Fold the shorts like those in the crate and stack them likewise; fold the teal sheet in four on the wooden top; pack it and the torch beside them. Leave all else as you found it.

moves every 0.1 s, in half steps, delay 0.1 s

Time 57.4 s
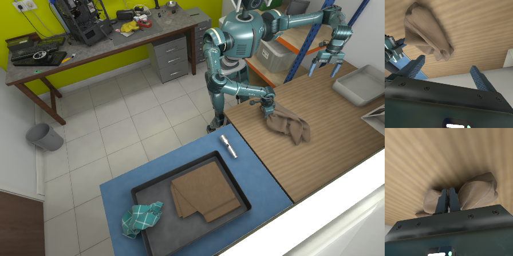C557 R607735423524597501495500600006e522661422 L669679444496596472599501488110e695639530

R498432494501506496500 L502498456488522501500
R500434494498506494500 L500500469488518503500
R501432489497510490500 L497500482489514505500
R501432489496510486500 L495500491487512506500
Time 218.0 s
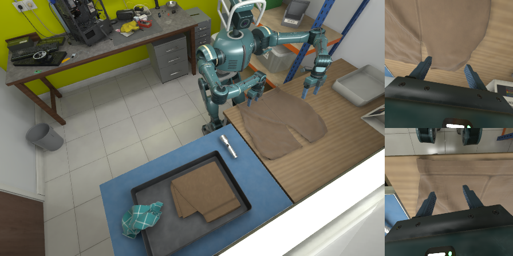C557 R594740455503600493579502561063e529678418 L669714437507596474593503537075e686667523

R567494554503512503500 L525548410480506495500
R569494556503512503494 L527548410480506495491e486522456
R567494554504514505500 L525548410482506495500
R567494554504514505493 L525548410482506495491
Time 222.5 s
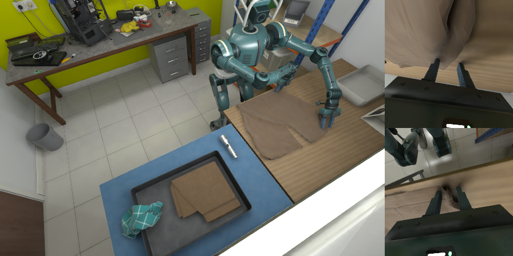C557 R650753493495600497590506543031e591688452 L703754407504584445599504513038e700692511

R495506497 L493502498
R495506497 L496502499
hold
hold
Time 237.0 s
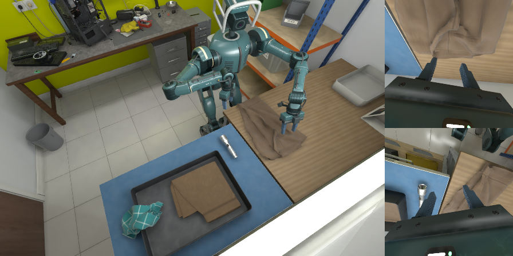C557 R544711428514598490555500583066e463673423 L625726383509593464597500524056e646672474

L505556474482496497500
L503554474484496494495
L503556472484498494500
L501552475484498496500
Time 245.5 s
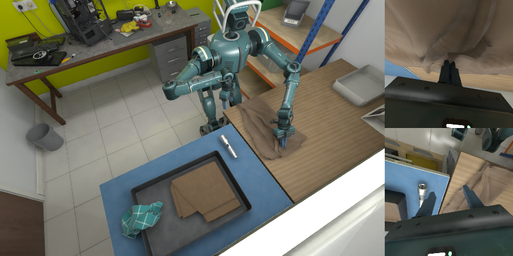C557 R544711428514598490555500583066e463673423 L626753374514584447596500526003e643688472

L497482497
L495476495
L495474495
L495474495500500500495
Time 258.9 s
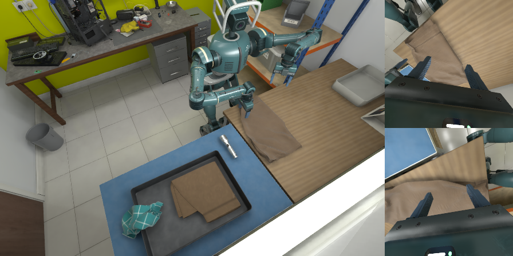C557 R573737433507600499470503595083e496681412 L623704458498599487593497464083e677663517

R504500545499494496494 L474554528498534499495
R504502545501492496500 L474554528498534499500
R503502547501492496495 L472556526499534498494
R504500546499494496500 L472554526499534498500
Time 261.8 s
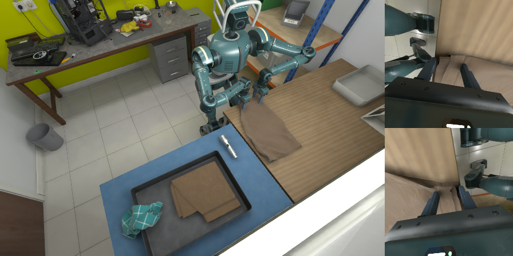C557 R576752458510599496456508590049e512691413 L605754472497599490544492410060e675687506

R500506500500500500500 L501502498500500500500
L503504497
R498506501 L501504498
hold
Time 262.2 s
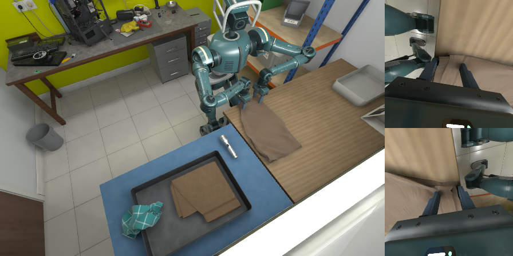C557 R576752458510599496456508590045e512691413 L605754472497599490544492410055e675687506

hold
R498506501500500500490 L501504498500500500490
R500508500500500500490 L501504498500500500490
R498508501502500501490 L501506498500500500490
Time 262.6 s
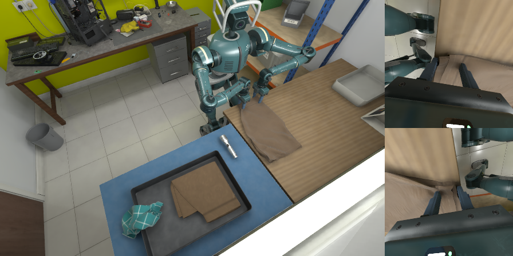C557 R576752458511599495456509589036e512691413 L605754472497599490544492410049e675687506

L501506502500500500493
hold
hold
R497508503501500502490 L499506504502500501490
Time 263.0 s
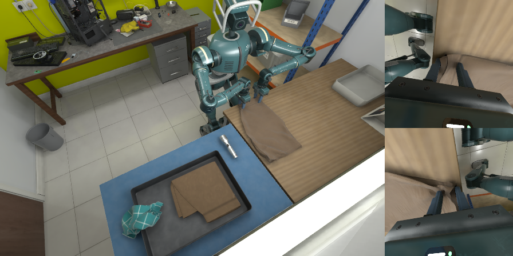C557 R576752457511599495456509590031e512691413 L605754471498599489544491411039e675687506

L499506504502500501490
L499506504502500501492
hold
R497510503502500501490 L501508502502500501490
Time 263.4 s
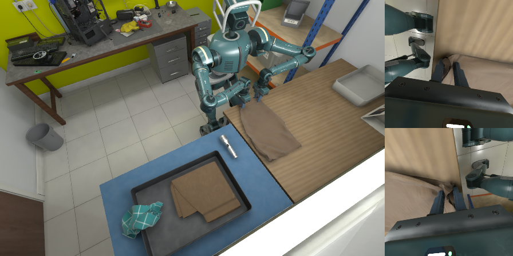C557 R576752457511599494456510589023e512691413 L605754471497599489544491411024e675687506

R497510503502500501490 L501508502502500501490
R497512503503500503494 L501508504502500499494
R497512503
hold
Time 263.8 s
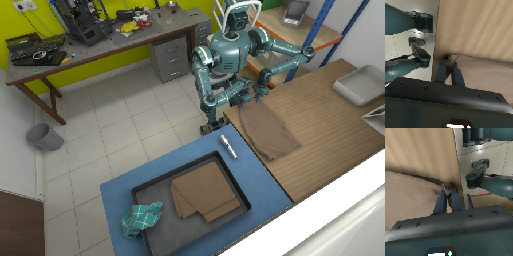C557 R577752457511599494456510589012e512690413 L605754471497599489544491410013e675687506

hold
R495512504502500501494 L502508501504500501493
R495512504502500501494 L502508501504500501493
L502510501502500499495
R497514503503500503495 L502510501502500499495
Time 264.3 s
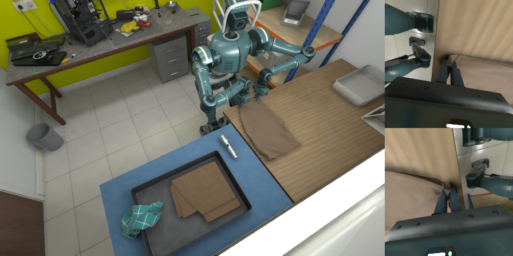C557 R577752457511599494456510589009e512690413 L605754471497599489544492410010e675686506

hold
hold
hold
hold
R496490501e499486498 L503488503
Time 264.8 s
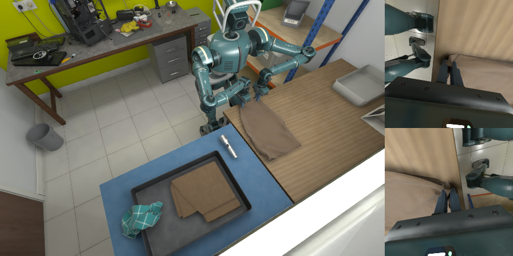C557 R577752457511599494457510590009e512690413 L605753471497599489543492410008e675686506

R496466501 L503464503
R496452501 L502450501
R498448501 L502446499
R499466498 L502466499
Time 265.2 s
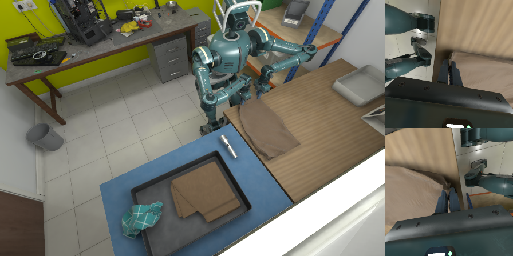C557 R576744458510599496456508590007e512686412 L605746472497599490544492410006e675683506

hold
L501500502
R498500501
hold
L502500499
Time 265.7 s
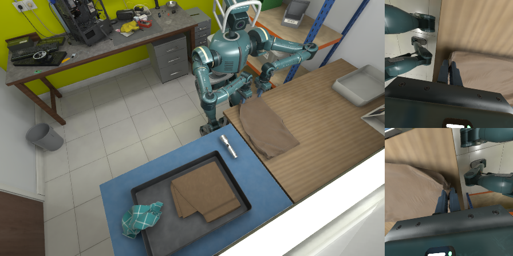C557 R576741458510599496456508590007e512684412 L605743472497599490544493410006e676681506

hold
hold
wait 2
R499470498e500498500 L502470499e501476502
R501440496e500462500 L502440499e499458502
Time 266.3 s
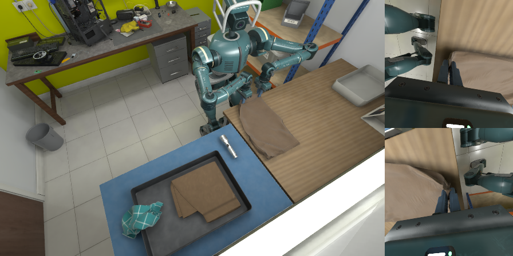C557 R576741458510599496456508590007e512684412 L605742471497599490544493410006e676680506

R499426496 L501424502498500499500
R499426498 L501428502
R499428498498500501500 L502428499
R501426498 L502426499
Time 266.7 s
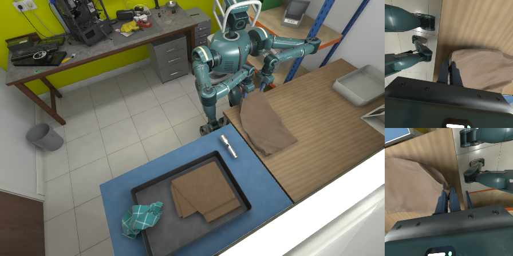C557 R576725457510599496456508590007e511675412 L605727471497599489544491411006e676672508

R501426498 L502424499
R501424496 L502424499499500498500
R501422496498502501500 L500422500
R499422498 L502422499e492456508
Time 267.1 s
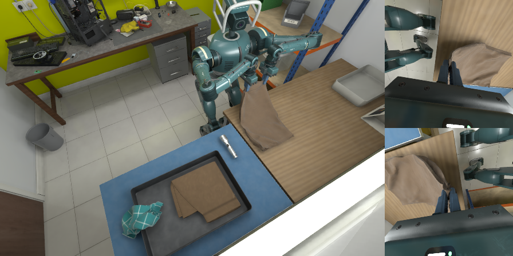C557 R577709457510599495456509590007e512667413 L605710471498599489544491411006e675664509

R499422498498500501500 L502422499
R501422496 L502422499498502499500
R501424496498500501500e496448516 L501422498
R501428498e487436522 L502426499
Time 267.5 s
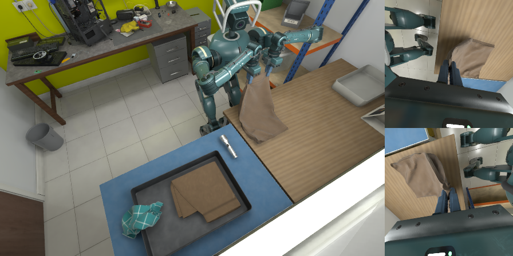C557 R577692456511599495456510590007e512658416 L606693471498599488543490410006e673655510

R499454498e488452518 L502452499
R499484498
hold
R499502498
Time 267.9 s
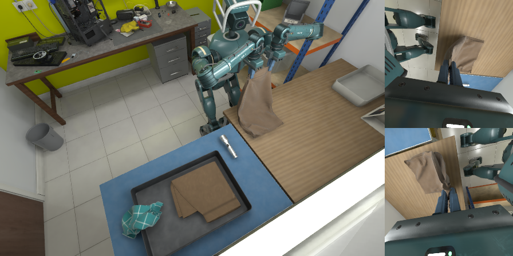C557 R577684456511599494456510589007e510649419 L606685470498599488543490410006e671651511

hold
hold
hold
hold
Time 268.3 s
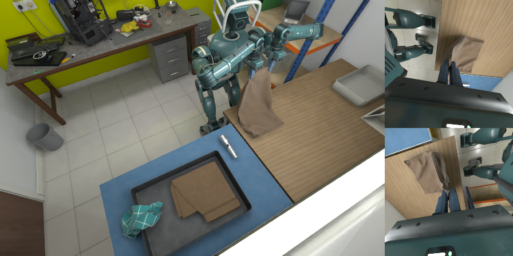C557 R577684456511599494456510589007e510649419 L606685470498599488543490410006e671651511

hold
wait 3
R509520479 L511518480
R518536460500500500500 L520534461502498499500
R524544450502500501500 L524544450
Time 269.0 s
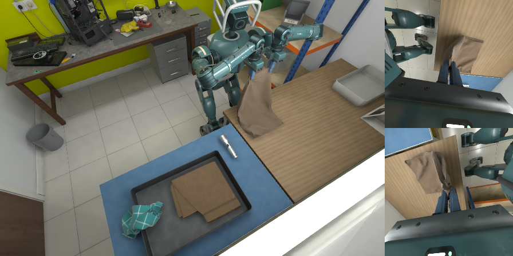C557 R578686454511599494456510589007e510650418 L607687468498599488543490410006e671652510

R522544451 L524542450502500499500
R521536455 L523536454
R521528455500500500500 L523528456500500500500
R521526455501500502500 L523524456501500502500
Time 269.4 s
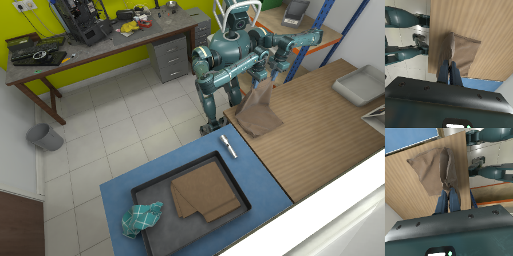C557 R583693444510599495456509589007e510656416 L612695458498599490543492410006e672658507

R521526457 L523524456e498508492
R521526457501502502500 L523524456e497508490
R521524455 L523522456500500500500
R522524452502500499500 L525524454502500499500
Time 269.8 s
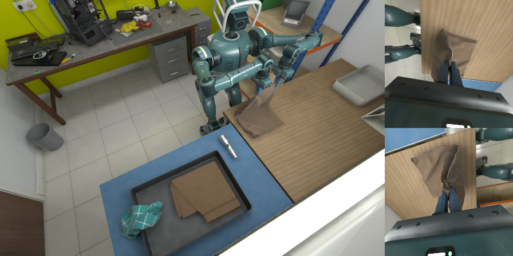C557 R587698435509600497457507590007e512660415 L616700449496599490543493410006e672660505

R524526452 L526524451502498499500
R524526450501500502500 L526524451502498499500
R524524450501500502500 L524524452502500501500
R524524450502500501500e517508502 L526524451502500501500
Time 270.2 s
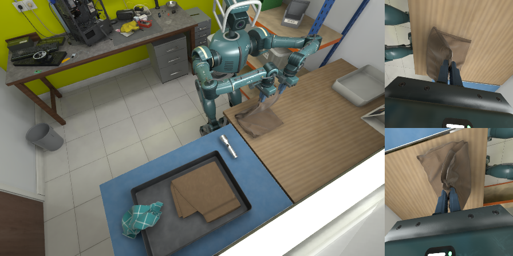C557 R592703425509600499456505590007e514664414 L621704439496600493544495410006e671664501

R522526452502500501500 L526524451
R523530454 L525530454502500499500
R521536455501502502500 L523536456502500499500
R519540457502502501500 L522538459502500501500e488510480
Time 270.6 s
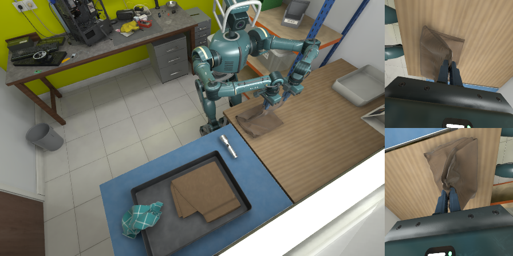C557 R597708416508600501456503590007e518667414 L626710430495600495544498410006e668667496

R520540459502500501500 L522538459502500501500
R520540459501500502500 L522538459
R520540459501500502500 L520540461502500499500
R517544464502500501500 L517542464502500501500
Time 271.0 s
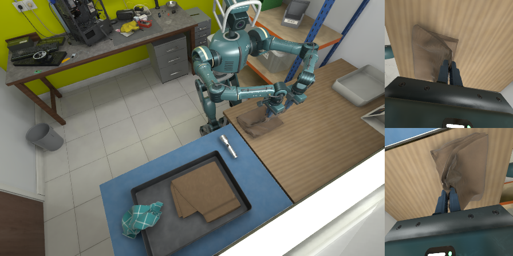C557 R602716407507600503456500590007e523671415 L631718421494600497544500410006e666670492

R514546467502500501500 L516546469502500501500
R513548472503500503500 L515548471504500501500
R513546472503500503500 L515548473504500501500
R513546472504500501500 L513546472502500501500
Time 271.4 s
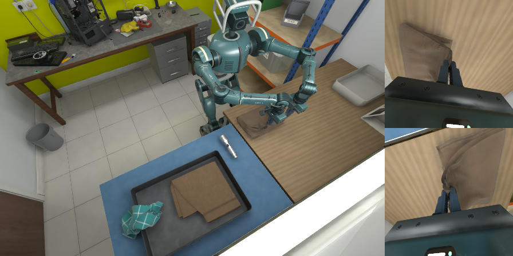C557 R605726400505600506456497590007e528676416 L634727414492600500543503410006e662675487

R512546474504500501500 L513546472502500501500
R510548476503500503500 L512548476504500501500
R509550481503500503500 L509548481504500501500
R508548483502500501500 L508550485505500503500
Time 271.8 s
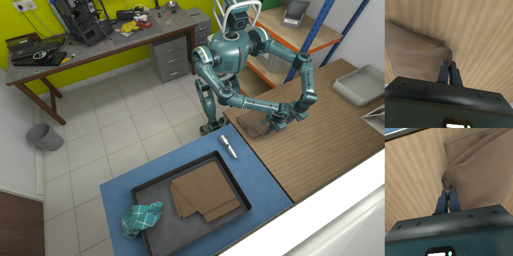C557 R607736395503600509456494590007e535682419 L636738409491600503543506410006e657680482

R506550484502502501500 L508550485
R506552486502502501500 L506552486e482522486
R506550490e525518516 L506550490e485518490
R503532495 L503532495
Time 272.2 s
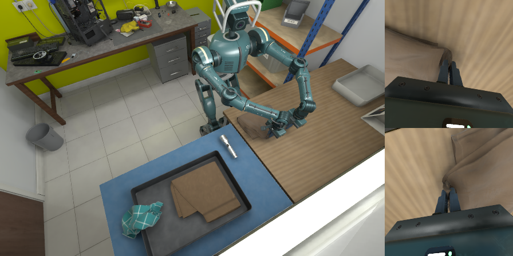C557 R609747392503599511457491590007e541688422 L638749406490599505543509410006e653686478

hold
R498508501
hold
L502502501
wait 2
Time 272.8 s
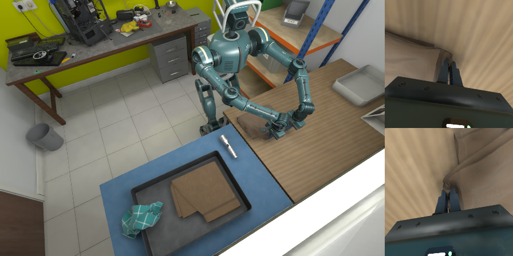C557 R609749391503599511457492590007e543688423 L638751406490599504543508410006e651687477

hold
R500502494498500501510 L503500497500498500511
R503500489496500499526 L506500492498498499527
R506500486495500497500 L507498488495500497500
R507496488493500498500 L506496486493502496500
